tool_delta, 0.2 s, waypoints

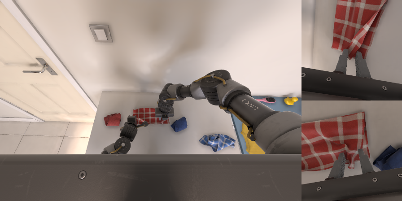R 84 833 342, 1 100 0, 100 -1 2, 32. L -106 828 328, 3 77 64, 3 64 -77, 19. Base. Head 0 60. Camera 1619, 0 87 50, 100 0 0

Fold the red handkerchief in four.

R499509495501500500507 L500505488500500500513 B500500500
